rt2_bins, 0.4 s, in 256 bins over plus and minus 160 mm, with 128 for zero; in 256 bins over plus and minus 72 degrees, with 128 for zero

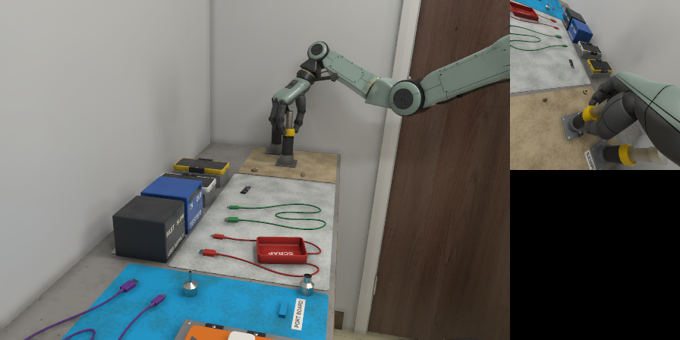R 753 -187 123, -2 0 -100, 65 76 -1, 32, tips 20 30 148, 31 81 150, 8 80 150, -13 52 67. Camera 408 1090 461, 32 -88 -35, -94 -35 4

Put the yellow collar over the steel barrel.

0 128 128 128 128 129 86 219 128 129 128 128 127 128 128 128 128 128 128 128
